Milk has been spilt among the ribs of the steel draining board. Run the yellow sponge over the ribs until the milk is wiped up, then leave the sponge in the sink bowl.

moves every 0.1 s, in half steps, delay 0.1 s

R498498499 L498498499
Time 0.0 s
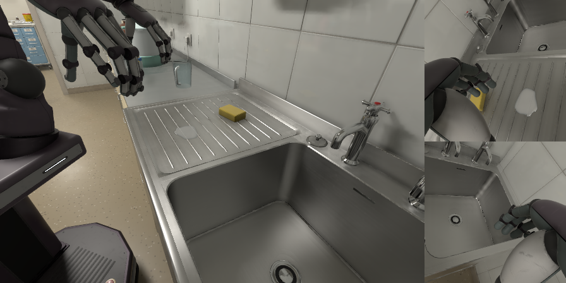C534 R456528335500600500595500469114t515476637i521609641m504609641r487610636l472611618e350461294 L448537425500600500405500531114t515524637i521391641m504391641r487390636l472389618e333470427

L513506503500494500500
L536516510500484500500
R498500499 L568528519500472500500
L592538525500464500500
L607546529500458500500
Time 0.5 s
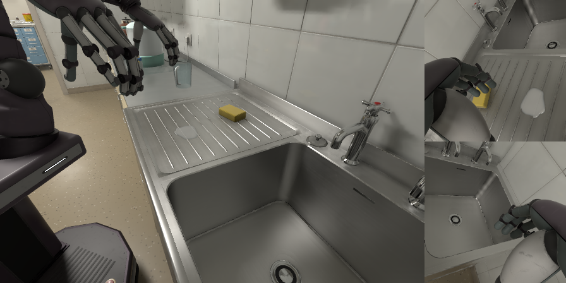C534 R455527335500600500595500469114t515476637i521609641m504609641r487610636l472611618e350461294 L455540427499600500402500521114t515524637i521391641m504391640r487390636l472389618e339468425

L613548532501456498500
L616550532501454498500
L616550532501454498500
L616550532500454497500
L616550532500454497500
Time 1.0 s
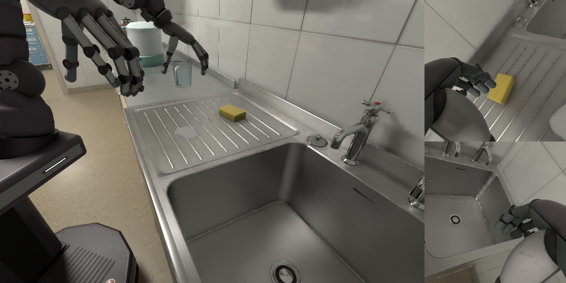C534 R456528335500600500595500469114t515476637i521609641m504609641r487610636l472611618e350461294 L479551434498600500401498489114t515524637i521391641m504391640r487390636l472389618e365462421

L614552530500454497500
L614556530501454496500
L610560532503454497500
L608564531503454497500
L604568530503454497500
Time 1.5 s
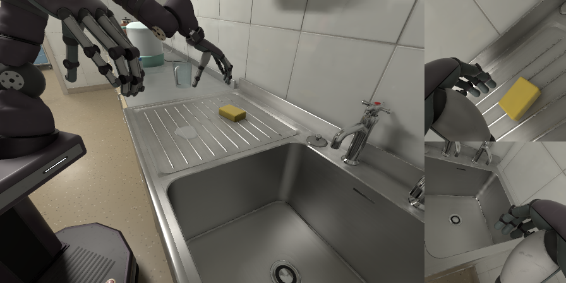C534 R456528335500600500595500469114t515476637i521609641m504609641r487610636l472611618e350461294 L503563441499600499410498457114t515524637i521391641m504391640r487390636l472389618e391469428

L598574527503454497500
L582572524503462497500
L565562517503476497500
L542542513501488498500
L520522504
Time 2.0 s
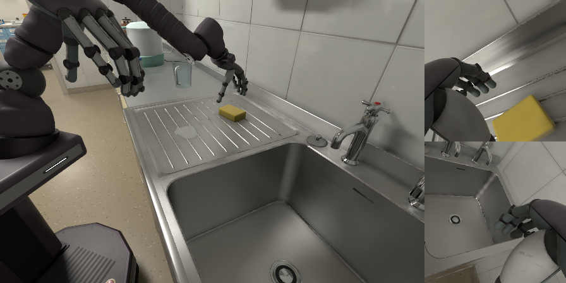C534 R456528335500600500595500469114t515476637i521609641m504609641r487610636l472611618e350461294 L522578446499600500424499435114t515524637i521391641m504391640r487390636l472389618e413483432

hold
hold
hold
L498498499
hold
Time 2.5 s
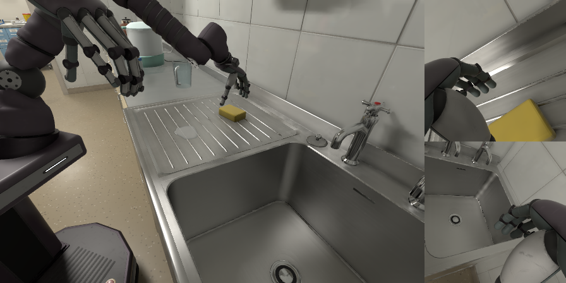C534 R456528335500600500595500469114t515476637i521609641m504609641r487610636l472611618e350461294 L523580446499600500425500434114t515524637i521391641m504391640r487390636l472389618e417486432

L498502499t500494502i500507500m500507500r500507500l501505503
L498520499t500489502i500512500m500512500r500512500l501510503
L497540497501498498500i500512500m500512500r500512500l500510502
L498554496t500487500i500512500m500512500r500512500l500512500
L498556496500498497500t500488500i500512500m500512500r500512500l500510499
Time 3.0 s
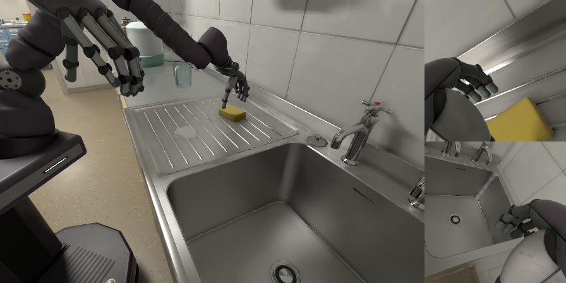C534 R456528335500600500595500469114t515476637i521609641m504609641r487610636l472611618e350461294 L524585446500600500425500433095t515513640i521404641m504403640r488403636l473400621e418487432

L498548499t500488500i500512500m500512500r500512500l500510499
L497536497t500488500i500512500m500512500r500512500l500511500
L497520500t500488500i500512500m500512500r500512500l500512500
Lt500490500i500512500m500512500r500512500l500512500
Lt500492500i500510500m500510500r500506500l500510500
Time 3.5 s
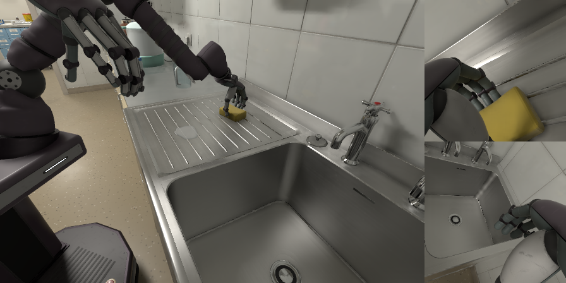C534 R456528335500600500595500469114t515476637i521609641m504609641r487610636l472611618e350461294 L524593446501600500426501433058t515495640i521423641m504422641r488423636l473420621e421490433

Lt500498500i500506500m500505500r500505500l500505500
Lt500502500i500502500m500501500r500507500l500505500
Lt500495500i500505499m500503499r500508500l500505500
Lt500488499i500509498m500505498l500505500
Lt500485499i500510498m500506499r500505499
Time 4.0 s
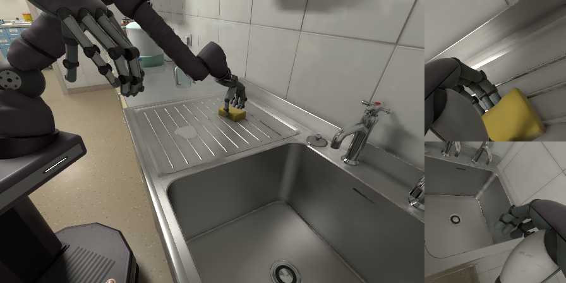C534 R456528335500600500595500469114t515476637i521609641m504609641r487610636l472611618e350461294 L524593446501600500426501433051t516494640i521429641m504428641r487431637l473431621e421490433

Lt500486499i500509498m500506499r500505499l500503500
Lt500487499i499508499m500506500r500505499l500503500
Lt500488498i499508498m500506499r500506500l500503500
Lt500488498i500508498m500506499r500506500l500503500
Lt499490499i500507499r501506500l500503500
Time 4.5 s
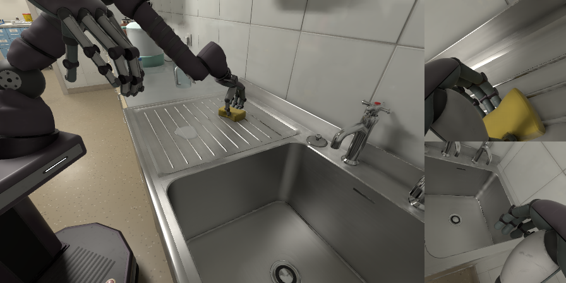C534 R456528335500600500595500469114t515476637i521609641m504609641r487610636l472611618e350461294 L524593446501600500426501433037t516487639i520436640m504434640r487436637l473436621e421490433

Lt499494500i500505500m500503500r501506499l500503500
Lt499495500i500504500m500503500
L494492492t499496500i500503500l500502500
L488476484t499496500r500504499
L481460473500496500500
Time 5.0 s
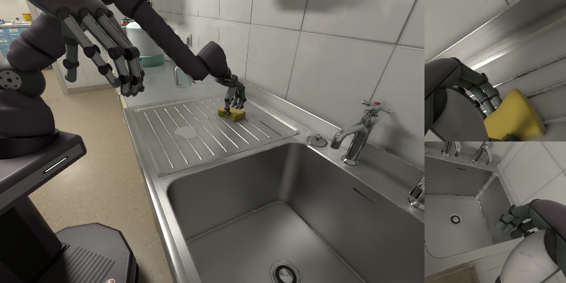C534 R456528335500600500595500469114t515476637i521609641m504609641r487610636l472611618e350461294 L524593446501600500426501433038t516489640i521436641m504436641r487439637l473440621e421490433

L475450465500488500500t499495500i500503499m500502500
L469452460500476500500
L466462454500466500500
L464472453502458501500t500494499
L464480450502456501500
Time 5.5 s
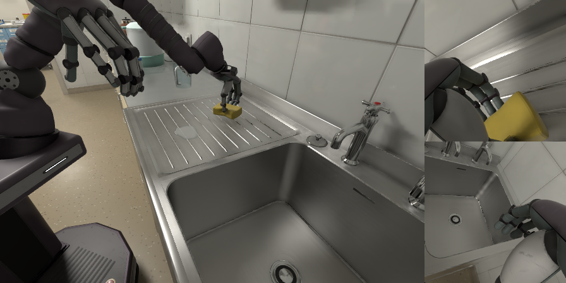C534 R456528335500600500595500469114t515476637i521609641m504609641r487610636l472611618e350461294 L518584438501600500436501423040t515492640i521436641m504437641r487440637l473440621e417484429

L464488450499454502500
L462494449499454502500
L462496449500454500500
L462496449502454501500e517506480
L462496449502454501500
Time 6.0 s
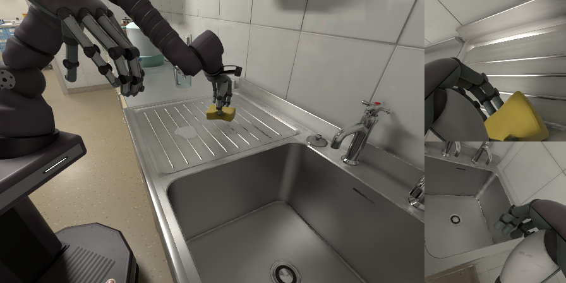C534 R456528335500600500595500469114t515476637i521609641m504609641r487610636l472611618e350461294 L511583428501600500465500406040t516491640i521436641m504437641r487440637l473440621e418483424

L462498449500454503500
L464498447499456502500
L464498447500456500500
L462498449500454500500
L462498449502454501500
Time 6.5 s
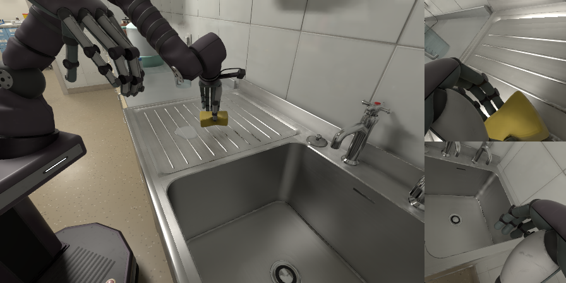C534 R456528335500600500595500469114t515476637i521609641m504609641r487610636l472611618e350461294 L503583417501600500498500400040t516491640i521436641m504437641r487440637l473440621e422484419

L462500449499454502500
L462502449499454502500
L464508450499454502500
L465512451500454503500
L464524453502462501500
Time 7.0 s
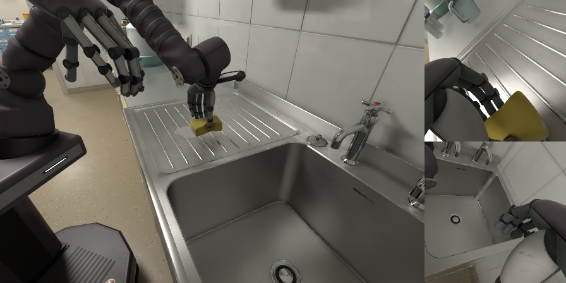C534 R456528335500600500595500469114t515476637i521609641m504609641r487610636l472611618e350461294 L496584407500600500532500405040t516491640i521436641m504437641r487440637l473440621e425485413

L464538453500476500500
L467546458e516516490
L475544468
L484534478
hold
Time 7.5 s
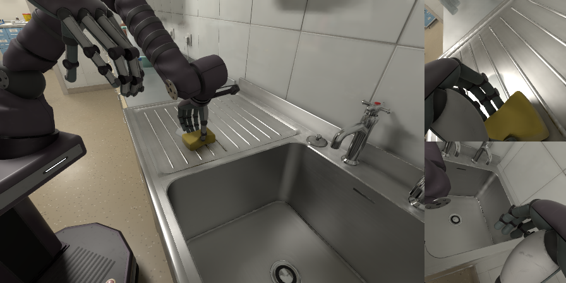C534 R456528335500600500595500469114t515476637i521609641m504609641r487610636l472611618e350461294 L490592398500600500545500411040t516491640i521436641m504437641r487440637l473440621e429488410

hold
hold
hold
hold
L492502506
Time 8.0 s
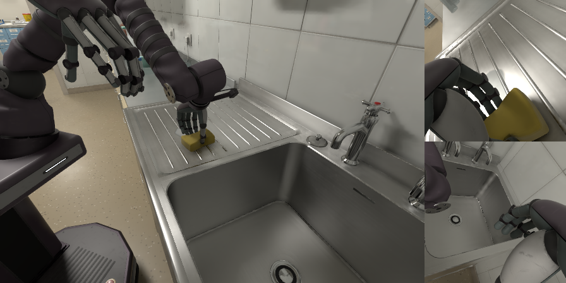C534 R456528335500600500595500469114t515476637i521609641m504609641r487610636l472611618e350461294 L490593398500600500545500411040t517490640i521436641m504437641r487440637l473440621e429489409

L484502521
L475502541500498503500
L467502559t498495500
L462500571
L459502575
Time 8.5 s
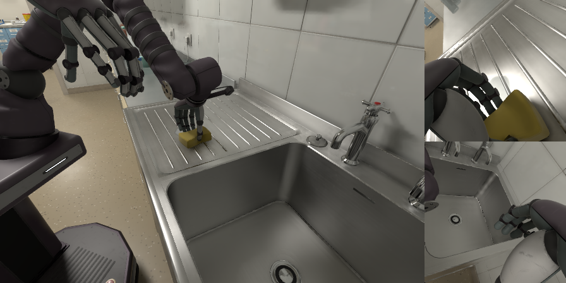C534 R456528335500600500595500469114t515476637i521609641m504609641r487610636l472611618e350461294 L486593404500600500546500411040t517492640i521436641m504437641r487440636l473440621e427487412

L459502578
L459502578
L459500578
L457502577
L457502568
